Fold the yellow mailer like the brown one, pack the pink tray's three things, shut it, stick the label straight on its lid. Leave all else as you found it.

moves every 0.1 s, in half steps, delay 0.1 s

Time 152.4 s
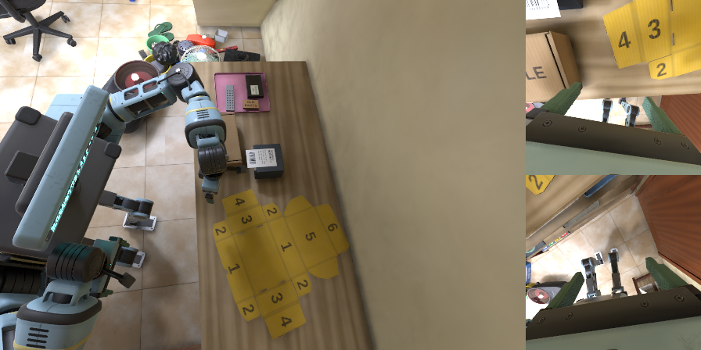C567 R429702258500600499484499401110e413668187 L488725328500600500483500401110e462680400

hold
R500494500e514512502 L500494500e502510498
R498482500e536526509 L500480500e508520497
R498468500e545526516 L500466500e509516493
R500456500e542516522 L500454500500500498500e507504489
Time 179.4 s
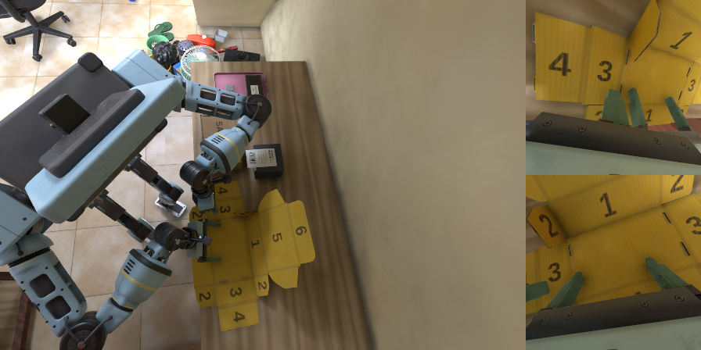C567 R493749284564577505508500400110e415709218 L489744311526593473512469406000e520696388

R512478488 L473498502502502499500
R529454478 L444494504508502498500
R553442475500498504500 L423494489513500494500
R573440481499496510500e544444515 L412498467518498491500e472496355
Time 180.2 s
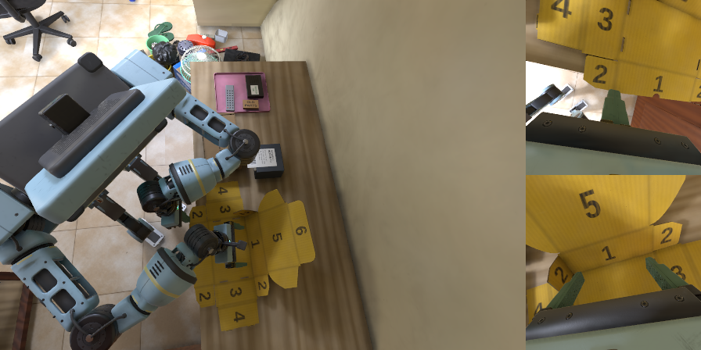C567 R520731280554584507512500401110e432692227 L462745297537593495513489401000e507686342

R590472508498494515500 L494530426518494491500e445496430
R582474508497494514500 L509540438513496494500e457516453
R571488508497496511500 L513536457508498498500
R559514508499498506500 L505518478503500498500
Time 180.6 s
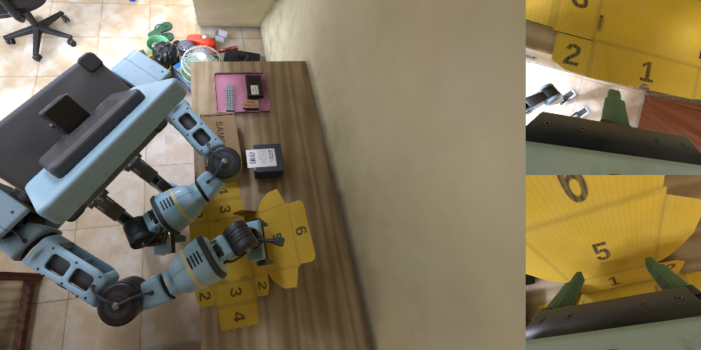C567 R538726282544590507517500401110e445685245 L462752284542591507517500401000e496687330

R549536507 L501506494
R538542505
R525534503 L508500502
R513518502 L525500503
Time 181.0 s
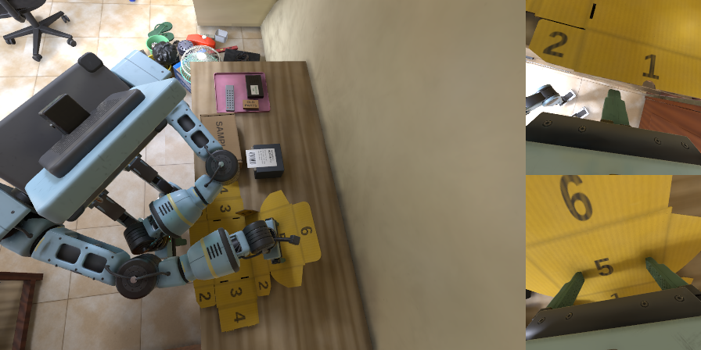C567 R547733283543590507517500401110e450688256 L463753283542590507517500401000e496688330

L536500506
L534500505
R485502495499498506500 L521500504
R457504487495494519500 L510500501
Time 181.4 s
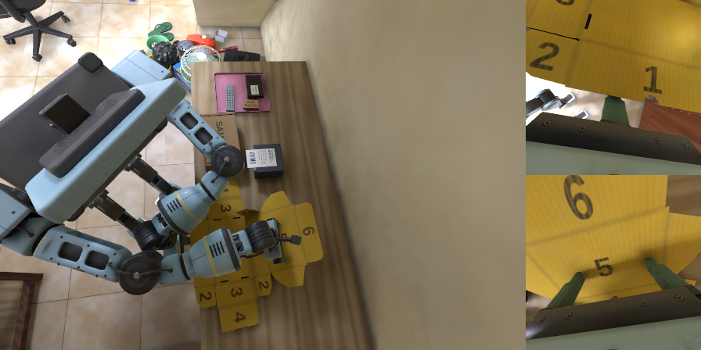C567 R546734283542591507517500402110e450688256 L470753284542591507517500401000e500687334

R423504477491490536500
R395504471488486550500 L500500500
R380510466487484555500e490486473
R379518467486482553500e486494469
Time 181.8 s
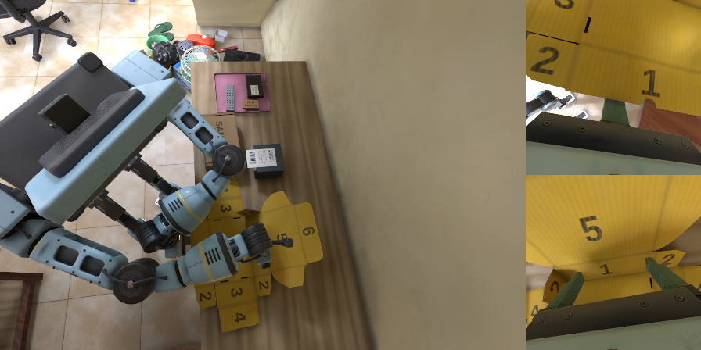C567 R525735277510599502527499404110e447686250 L470752284542590507517500401000e500687334

R394532473488486542500e486510469
R424558483494494525500
R456570490497498511500
R481562495
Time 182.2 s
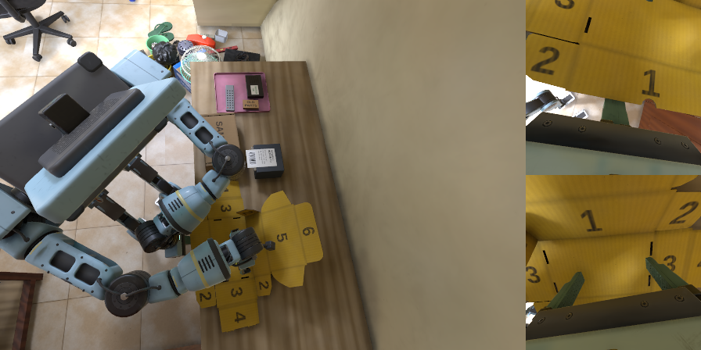C567 R509746273491599496533500406110e444691243 L470753284542590507517500401000e500687334

R494548499
R500538500
R500530500
R500524500
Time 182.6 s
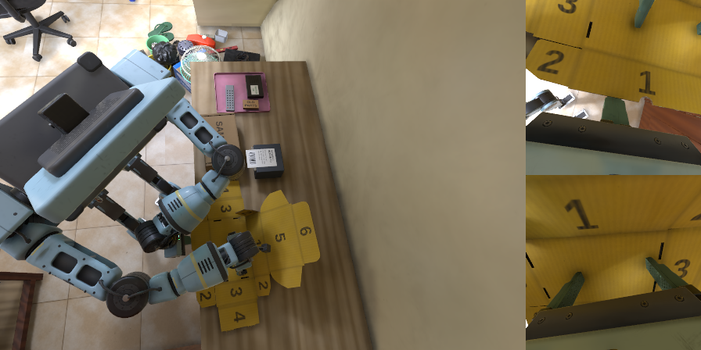C567 R508752273490599497533501406110e443695243 L469753284542591507516500401000e500687334

hold
hold
L504498500500500500500
R502518499 L510490501
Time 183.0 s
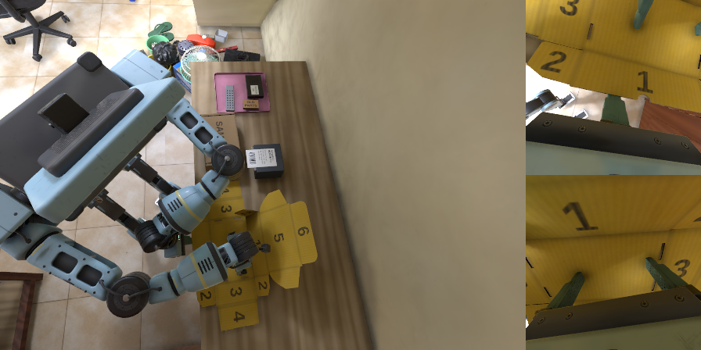C567 R508753273490600497533500406110e443695243 L469753284542591507516500401000e500687334

R502520499 L518476503496504500500
R499522498 L529462505491506496500
L540454508487506494500
L550458509483508492500e534462545
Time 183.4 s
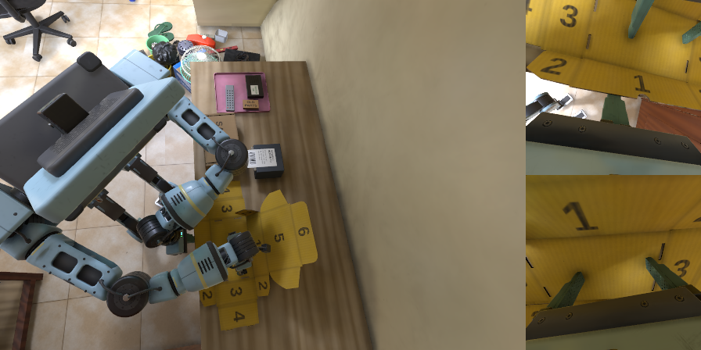C567 R508753273491600497533500406110e443695243 L474746285543590500512494401000e505683339

L557476509484508489500e534470547
L560492510485508488500e526482543
L562504509488508484500
L556514508491506485500
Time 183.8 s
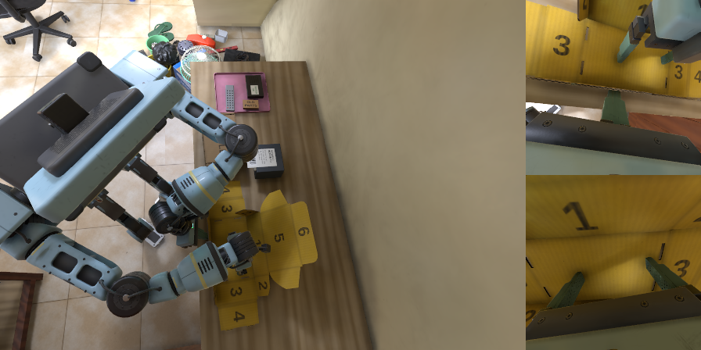C567 R508753273491600497533500406110e443695243 L485743287551585486505481402000e511678348

L545522505495502484500
L519516507502500487500
L471496511507496493500
L438494524512492500500e474504457
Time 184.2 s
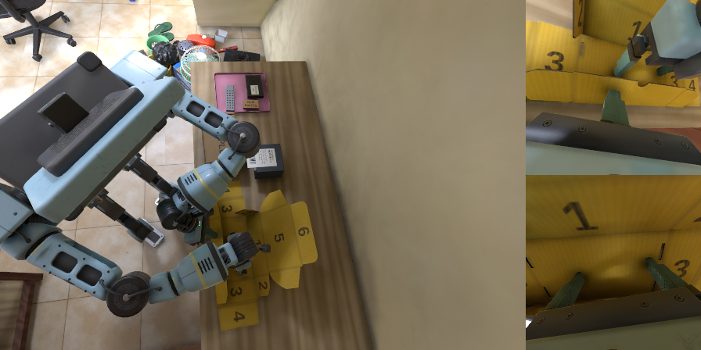C567 R508753273491600497533500406110e443695243 L488745289558581486503481402000e510679348

L427514542515490502500e474514457
L441530560517488504500e477510467
L460532581517490504500e489498486
L484522588512492504500e512494516
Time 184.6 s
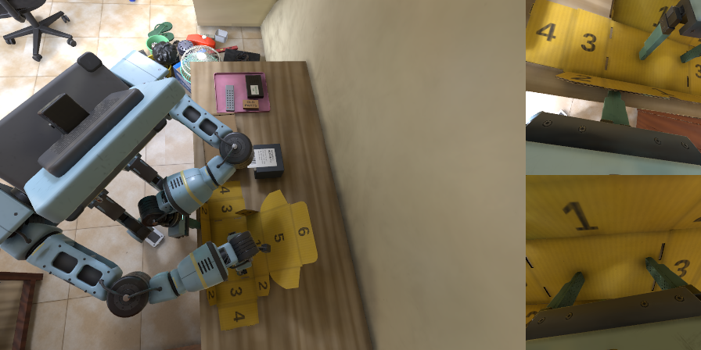C567 R508753273491600497533500406110e443695243 L474749302557582500511492401000e506680341

L509514579502496508500e533506550
L531506558490504513500e554510591
L546496533475512525500e565498636
L550488509463514535500e558490666
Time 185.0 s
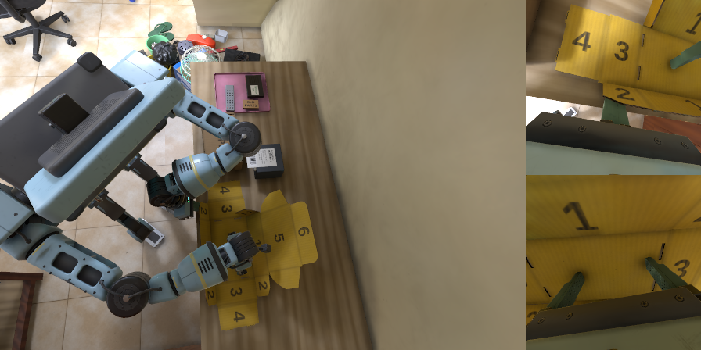C567 R508753273491600497533500406110e443695243 L479750315547588492509486401000e516681360

L549486484459512544500e541496677
L550488462464510548500e520506654
L549490446472506543500e506510602
L537494435482502535500e502508541
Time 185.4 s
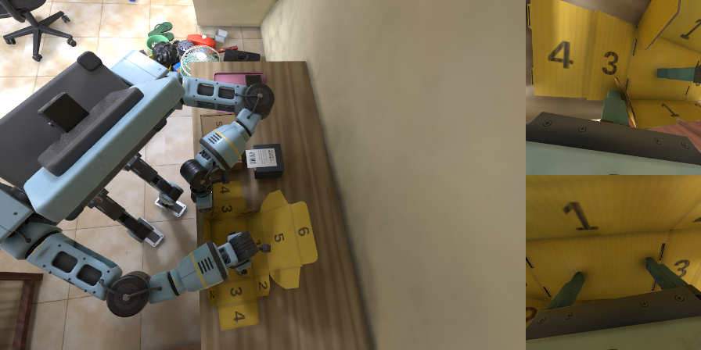C567 R508753273491600497533500406110e443695243 L489748309516593466511464407000e522681391

L511500430490500522500
L487504433
L470504443499500503500
L470500460
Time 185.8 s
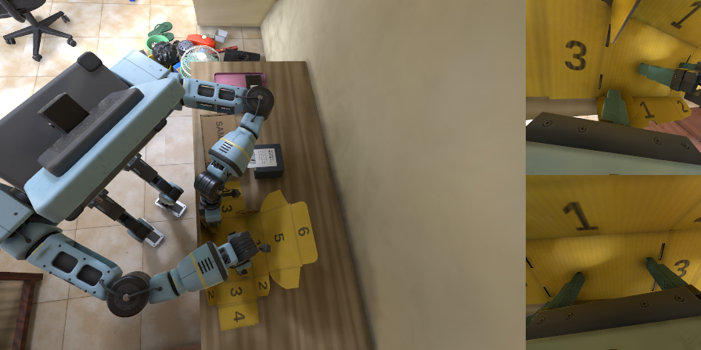C567 R508753273491600497533500406110e443695243 L487748295506593463515462409000e521684382

L483500480
L504502495
L537504507e502492522
L563506515
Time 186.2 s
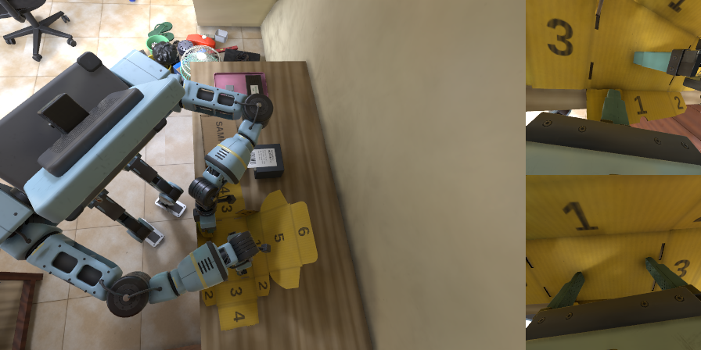C567 R508753273491600497533500406110e443695243 L488748294506593463515462409000e521683381

L574506518
L566506516
L535504507
L510502501
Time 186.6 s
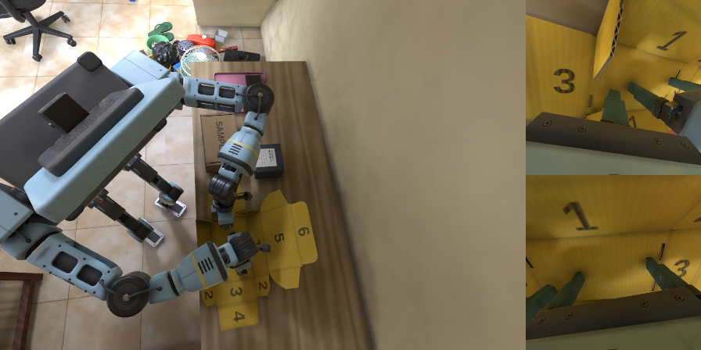C567 R508753273491600497533500406110e443695243 L500749297506592462515462409000e521683389

L502502499
hold
hold
hold
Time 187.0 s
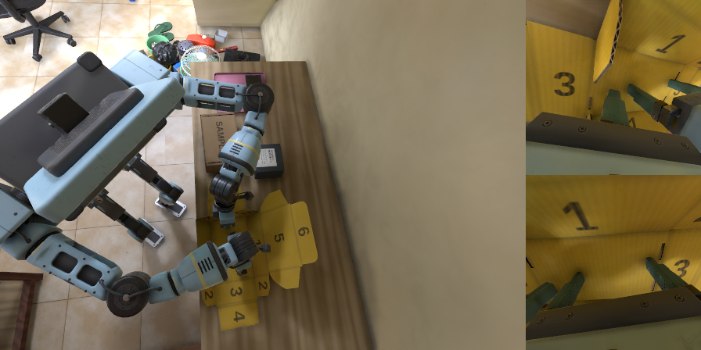C567 R508753273491600497533500406110e443695243 L500749297506592462515462409000e521683389

L503502498
hold
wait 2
L501502497
R495522496498500501500 L500502496 B500499502
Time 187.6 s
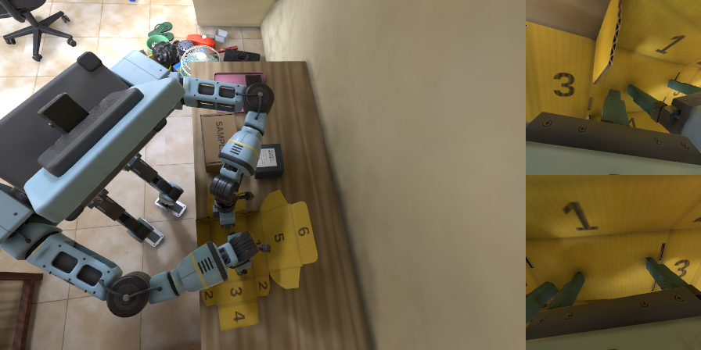C567 R508753273491600497533500406110e443695243 L500749297506592462515462409000e521683389

R493522493 L499502494500502500500 B500499504
R491522489498502501500 L498500492502504499500 B501499506
R487522487 L497500490 B501499508
R486522485498502504500 L494502487500504500500 B501499510
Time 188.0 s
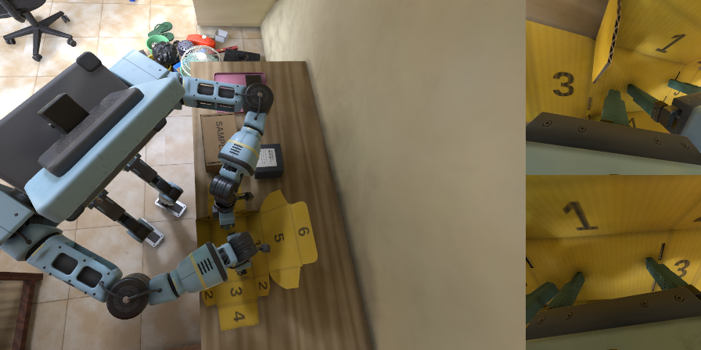C567 R508753273492600497533500406110e443695241 L500749296506593463514462408000e521683389

R484522481498504504500 L494502485501504502500 B501499511
R483522480498504501500 L493502483501506502500 B502498513
R481522479498504501500 L492502482500506500500 B502498515
R480522477497506504500 L488502479500506500500e500494479 B502497516
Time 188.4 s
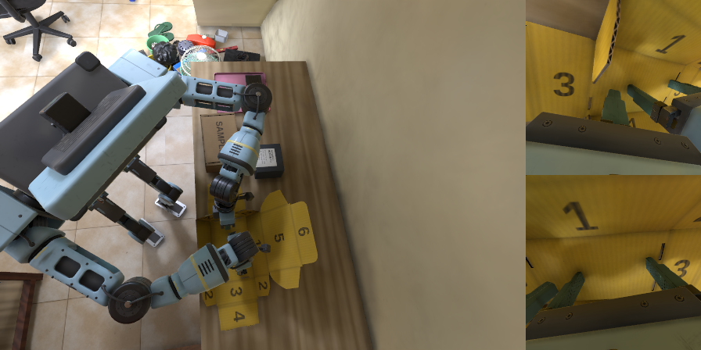C567 R508753273492600497533500406110e445696238 L500749296506593463514463408000e519684389

R480522475497506504500e486502478 L489500479500506500500 B502497517
R477522474498506501500 L488500477500508500500 B502497518
R476522470498506501500 L487500475500508500500 B502498520
R473522468497508504500 L485502474500508500500 B502498521
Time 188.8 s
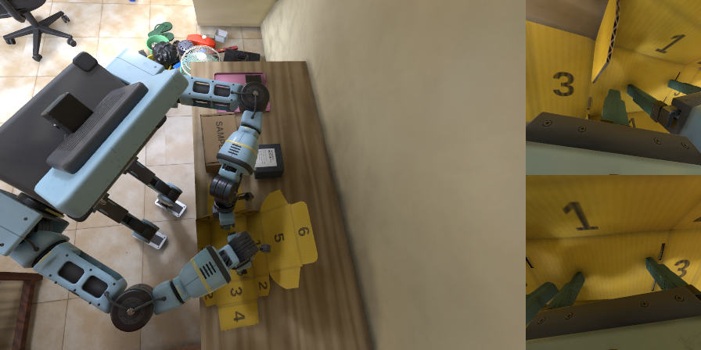C567 R508753273492600497533500406110e447696234 L500749296506593463514463408000e517683390

R474522468497508504500 L485502474498508501500 B502497522
R473522470498508501500 L486502473498510501500 B503496522
R471522469498508501500 L485502471500510500500 B503496523
R471522466499508503500 L483502470500510500500 B503497524
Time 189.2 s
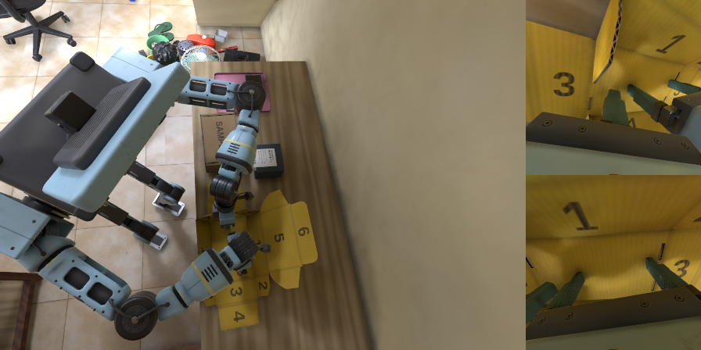C567 R508753273492600497533500406110e450696229 L500749296506592462514462409000e514684391

R472522466497508503500 L485502472500510500500 B503497524
R472522465497508503500 L483500472501510502500e498494467 B503497524
R471522466498508501500 L483500470501510502500 B503497524
R472522467498508501500 L484500471500510500500 B502496524
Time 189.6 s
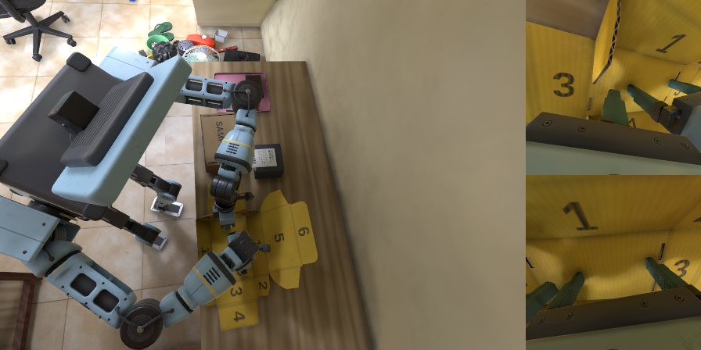C567 R508753273491600497533500406110e454697225 L500749296506593463514462408000e511684392

R473522466499508502500 L485502471500508500500 B502496524
R472522468499508502500 L483502471500508500500 B503497523
R473522468499508502500e476502471 L485502473500510500500 B503497523
R474522469499508502500 L487502474500510500500 B503497522
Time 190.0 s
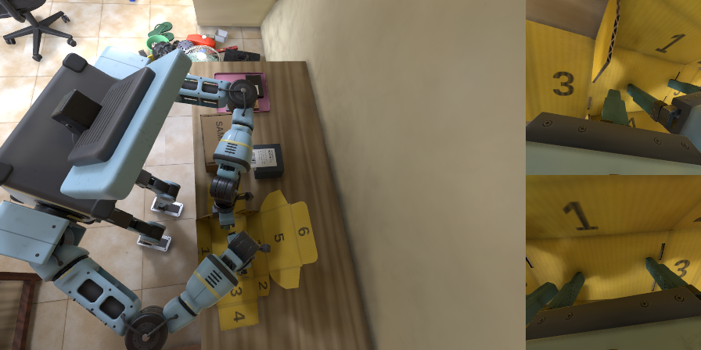C567 R508753273491600497533500406110e458697221 L500749296506593463514462408000e507684392

R477522470498508500500 L488502474500508500500 B502497522
R478522472498508500500 L486502474500508500500 B502497520
R479522474498506502500 L488502478500508500500 B502497519
R479522475498506502500 L490500479500506500500 B502498518
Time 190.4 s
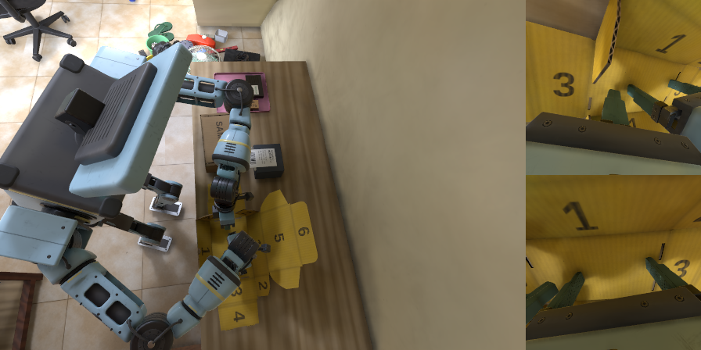C567 R508753273491600497533500406110e461697217 L500749296506593463514462408000e504685393

R480522477498506502500 L490502479500506500500 B502498517
R483522478498506502500 L489502481500506500500 B502498515
R485522482498504500500 L492502483500506502500 B502498514
R486522484498504500500 L494500485500506502500e500492482 B502498513
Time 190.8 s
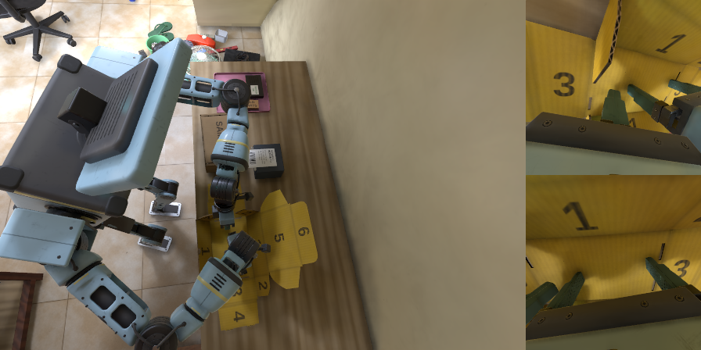C567 R508753273491600497533500406110e463697215 L500749296506593463514462408000e502686393

R488522485 L494502487500504500500e500492486 B501498511
R493522489498502502500 L497502490 B501499508
R493522491498502502500 L497502492500502500500 B501499507
R495522492 L499500494 B500499505
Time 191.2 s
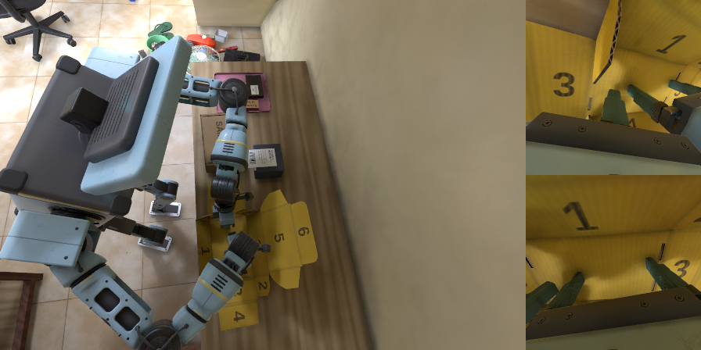C567 R508753273490600497533500406110e465697214 L500749296506593463515462409000e501685393

R498522496498500500500 L500502496500502500500 B500499503
hold
R500522498
hold
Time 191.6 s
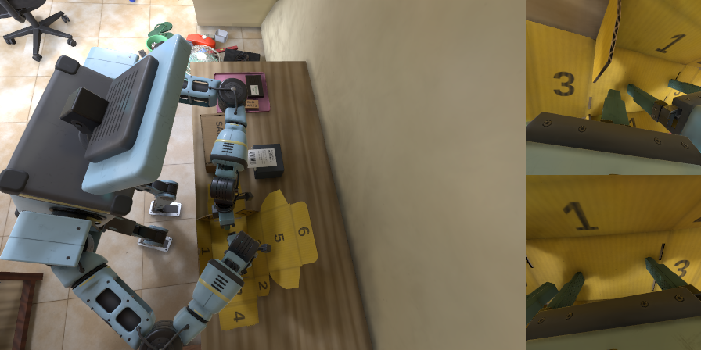C567 R508753273491600497533500406110e465697214 L500749296506593463514462409000e500685393

hold
R504496500500500500460
R507490493502502500460 L504502498502500500540
R514482455510508499460 L503500494510500501540
R517476410520516500500 L505498486520500504540
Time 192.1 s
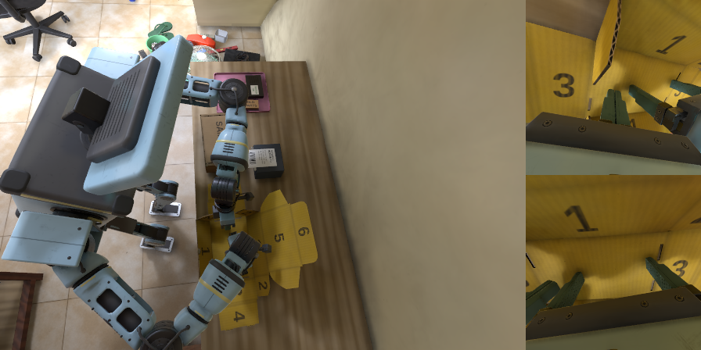C567 R509751271491600499532502405110e463696211 L501749296506593464514464408015e500684391

R521472388526520500500 L506500475529500506540
R525474388526520500460 L509506469537500507540
R539480394522516500460e461488471 L511516465539500507529
R556488403516512501460e496488494 L511524461537500505500
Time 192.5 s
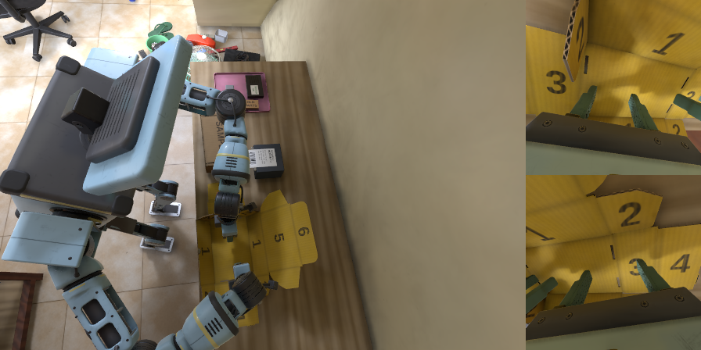C567 R514746248492598518518520404066e451694201 L503750291502599487516487402072e497682371

R574498426508506499460 L506528473522500504500
R588508450504502502460 L503526492
R587510481504500502470 L504520504
R576514502504500502500
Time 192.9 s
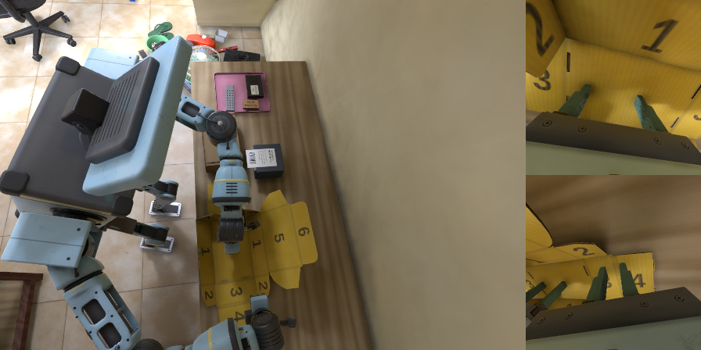C567 R531745233492596526514527405008e461694209 L503753286499600500515500401079e493684361

R569516510504500502500
R564514517508500503500
R538514525519502506500
R511512531531502507500
